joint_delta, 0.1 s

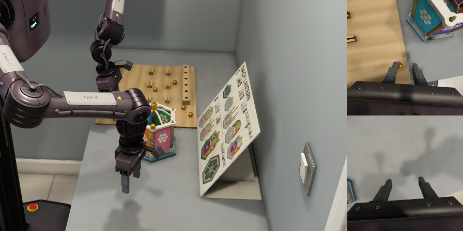R joints 66 44 -87 85 -74 -16 140, 481 -231 96, -1 0 -100, -19 -98 0, 64. L joints 77 51 -122 126 -49 -44 148, 325 169 93, 26 -2 -97, -10 -99 0, 34. Torso joints 853. Base. Camera 768 -1345 1123, -12 82 -57, 98 18 4

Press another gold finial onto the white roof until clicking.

R500499500499500500499500 L452533496486568476422500
